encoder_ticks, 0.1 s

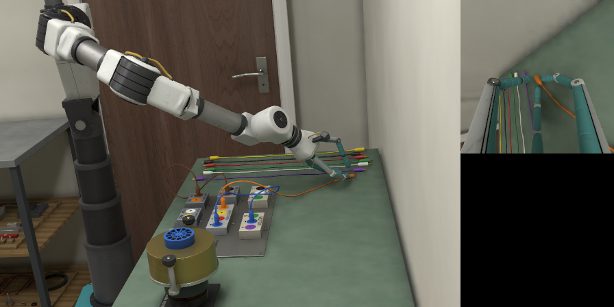R joints 70 52 -106 81 52 -9 -147, 776 -296 31, 68 35 -65, -58 -30 -76, 22, tips 0 -17 200, 15 8 200, -15 9 200. Torso joints 459. Base. Camera 516 -1955 664, -3 95 -31, 99 0 -11
2848,2640,846,2965,2639,1944,371,22,0,-17,200,15,8,200,-15,9,200,459,0,0,2048

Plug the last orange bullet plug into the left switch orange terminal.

2816,2611,868,2928,2617,1952,378,22,0,-18,200,15,8,200,-15,9,200,459,0,0,2048
